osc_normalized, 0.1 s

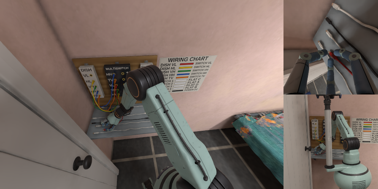R 483 272 874, 12 70 -71, -10 -70 -71, 21, tips 0 -18 146, 16 9 146, -16 9 146. Base. Head -25 43. Camera 47 175 1544, 66 -31 -69, -42 -91 0

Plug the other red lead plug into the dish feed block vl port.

[0.000, 0.000, 0.000, 0.000, 0.000, 0.000, 0.65, 0.000, 0.000, 0.000, 0.000, 0.000, 0.000, 0.000, 0.000, 0.000, 0.000, 0.000, 0.000, 0.000, 0.000]
